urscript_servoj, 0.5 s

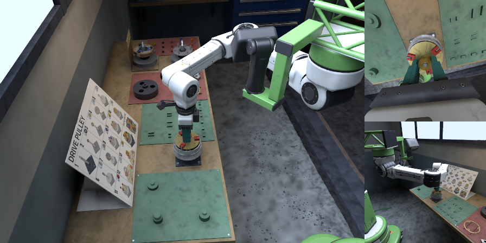R joints 22 89 -96 109 -93 85 43, 679 223 118, 0 0 -100, 68 -73 0, 33. Torso joints 412. Base. Camera 109 757 914, 54 -49 -68, -70 -72 -4
servoj([0.3849, 1.5475, -1.6794, 1.8946, -1.6254, 1.4768, 0.7589])
rq_move(166)
set_torso([0.412])
set_base([0.000, 0.000, 0.0000])

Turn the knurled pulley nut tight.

servoj([0.3885, 1.5409, -1.6726, 1.8978, -1.6291, 1.4840, 1.2907])
rq_move(188)
set_base([0.000, 0.000, 0.0004])
